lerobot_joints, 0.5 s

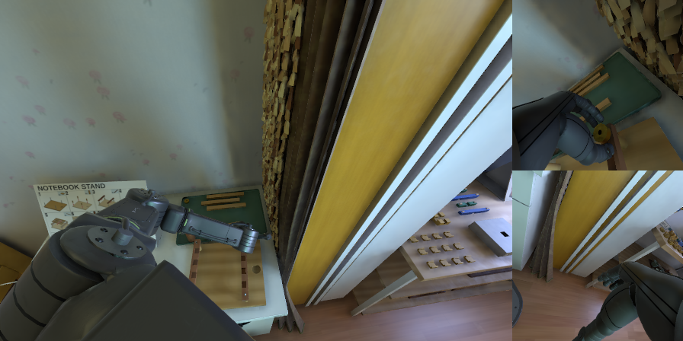R joints -25 38 -33 86 -10 -16 42, 223 -260 733, -9 -3 -100, 95 29 -10, 81, tips 13 -10 103, 18 89 104, 3 90 105, -11 90 102, -24 88 86. L joints 29 49 -81 93 9 -75 125, 402 314 840, 0 0 -100, -57 -82 0, 32, tips 13 -17 104, 19 -62 105, 5 -61 105, -8 -34 55, -18 -33 50. Torso joints 923. Base. Head 35 45. Camera 119 47 1596, 58 41 -70, 58 -81 0
{"right_j1.pos": -24.6, "right_j2.pos": 38.2, "right_j3.pos": -33.2, "right_j4.pos": 85.6, "right_j5.pos": -9.8, "right_j6.pos": -16.4, "right_j7.pos": 42.2, "right_grip.pos": 100, "right_thumb_x.pos": 12.5, "right_thumb_y.pos": -10.4, "right_thumb_z.pos": 103.3, "right_index_x.pos": 17.7, "right_index_y.pos": 89.0, "right_index_z.pos": 104.3, "right_middle_x.pos": 3.3, "right_middle_y.pos": 89.6, "right_middle_z.pos": 105.3, "right_ring_x.pos": -10.5, "right_ring_y.pos": 89.9, "right_ring_z.pos": 102.2, "right_little_x.pos": -23.6, "right_little_y.pos": 87.9, "right_little_z.pos": 85.7, "left_j1.pos": 29.4, "left_j2.pos": 49.0, "left_j3.pos": -80.8, "left_j4.pos": 93.4, "left_j5.pos": 8.7, "left_j6.pos": -75.0, "left_j7.pos": 124.8, "left_grip.pos": 40, "left_thumb_x.pos": 12.7, "left_thumb_y.pos": -16.9, "left_thumb_z.pos": 104.0, "left_index_x.pos": 19.4, "left_index_y.pos": -61.7, "left_index_z.pos": 104.9, "left_middle_x.pos": 5.4, "left_middle_y.pos": -61.4, "left_middle_z.pos": 105.1, "left_ring_x.pos": -8.2, "left_ring_y.pos": -34.2, "left_ring_z.pos": 55.3, "left_little_x.pos": -17.6, "left_little_y.pos": -32.6, "left_little_z.pos": 50.3, "t1.pos": 922.9, "forward.pos": 0.0, "left.pos": 0.0, "turn_left.pos": 0.0, "pan.pos": 35.5, "tilt.pos": 44.6}

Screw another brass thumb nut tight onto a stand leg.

{"right_j1.pos": -24.6, "right_j2.pos": 38.2, "right_j3.pos": -33.1, "right_j4.pos": 85.6, "right_j5.pos": -9.8, "right_j6.pos": -16.4, "right_j7.pos": 42.2, "right_grip.pos": 100, "right_thumb_x.pos": 12.5, "right_thumb_y.pos": -10.3, "right_thumb_z.pos": 103.3, "right_index_x.pos": 17.8, "right_index_y.pos": 89.0, "right_index_z.pos": 104.3, "right_middle_x.pos": 3.3, "right_middle_y.pos": 89.6, "right_middle_z.pos": 105.3, "right_ring_x.pos": -10.6, "right_ring_y.pos": 89.9, "right_ring_z.pos": 102.2, "right_little_x.pos": -23.6, "right_little_y.pos": 87.8, "right_little_z.pos": 85.8, "left_j1.pos": 29.4, "left_j2.pos": 49.1, "left_j3.pos": -80.9, "left_j4.pos": 93.4, "left_j5.pos": 8.5, "left_j6.pos": -75.0, "left_j7.pos": 124.4, "left_grip.pos": 23, "left_thumb_x.pos": 12.7, "left_thumb_y.pos": -26.0, "left_thumb_z.pos": 104.1, "left_index_x.pos": 19.4, "left_index_y.pos": -53.1, "left_index_z.pos": 104.9, "left_middle_x.pos": 5.4, "left_middle_y.pos": -56.4, "left_middle_z.pos": 105.1, "left_ring_x.pos": -8.0, "left_ring_y.pos": -34.0, "left_ring_z.pos": 54.6, "left_little_x.pos": -17.3, "left_little_y.pos": -32.6, "left_little_z.pos": 50.4, "t1.pos": 922.9, "forward.pos": 0.0, "left.pos": -0.1, "turn_left.pos": 0.0, "pan.pos": 35.3, "tilt.pos": 44.6}
